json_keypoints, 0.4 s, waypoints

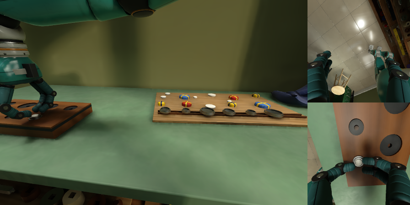R 612 -9 46, 1 0 -100, 66 -75 1, 14, tips 0 -16 129, 12 15 131, -12 14 131. L 272 425 312, -1 1 -100, 12 -99 -1, 126, tips 0 75 145, 12 -74 147, -12 -74 147. Base. Head -40 21. Camera 171 -60 198, 71 -60 -36, -64 -77 0
{"right": {"points": [611.1, -9.1, 166.1, 600.9, 3.3, 46.0, 623.2, -22.0, 46.2], "thumb": [0.0, -16.1, 129.3], "index": [11.5, 15.4, 131.3], "middle": [-11.5, 14.1, 130.5]}, "left": {"points": [272.3, 423.9, 431.7, 280.3, 352.4, 311.0, 263.1, 497.5, 312.3], "thumb": [0.0, 75.1, 145.4], "index": [11.5, -74.1, 146.5], "middle": [-11.5, -74.1, 146.5]}, "base": [0.0, 0.0, 0.000], "head": [-0.698, 0.368]}

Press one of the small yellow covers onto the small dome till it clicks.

{"right": {"points": [555.5, -151.4, 188.5, 539.5, -133.5, 68.5, 571.6, -169.9, 68.6], "thumb": [0.0, -23.9, 129.3], "index": [11.5, 22.9, 130.4], "middle": [-11.5, 23.1, 130.5]}, "left": {"points": [272.2, 423.8, 431.8, 280.2, 352.3, 311.2, 262.9, 497.4, 312.5]}, "base": [0.0, 0.1, 0.000]}
